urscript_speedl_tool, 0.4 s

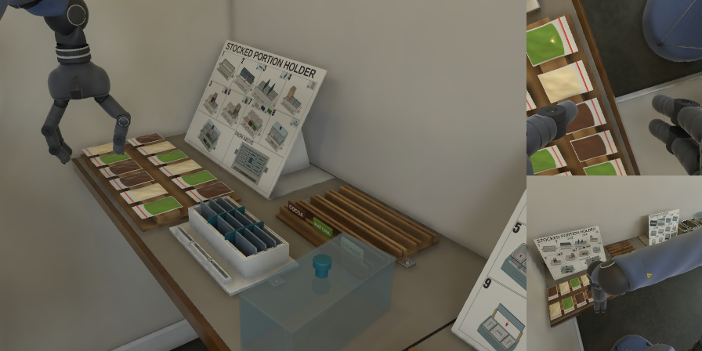R -352 389 941, 1 100 2, -98 1 -20, 81, tips 0 -53 177, 15 51 178, -15 51 178. Base. Camera 518, 0 44 90, 100 1 0

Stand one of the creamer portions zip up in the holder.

speedl(in_tool([0.016, -0.148, 0.055, 0.08, 0.00, -0.84]), a=5)
rq_move(118)
set_thumb([0.000, 0.000, 0.000])
set_index([0.000, 0.000, 0.000])
set_middle([0.000, 0.000, 0.000])
set_base([0.000, 0.000, 0.000])
